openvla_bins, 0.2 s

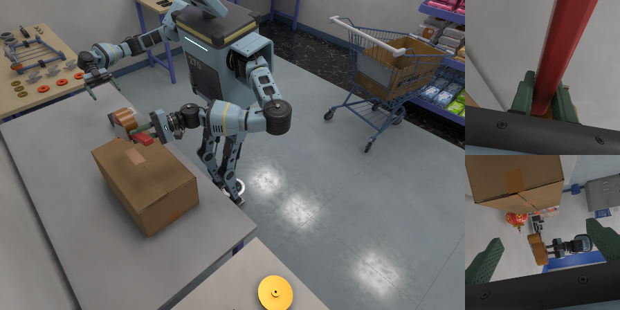R -606 -300 1358, 59 79 -18, 76 -46 45, 110. L -335 -63 968, -89 38 -26, -22 -85 -48, 22. Base. Camera 1098, -1 -68 -73

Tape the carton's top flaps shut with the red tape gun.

127 128 128 128 129 127 255 123 112 150 128 150 129 0 128 128 128
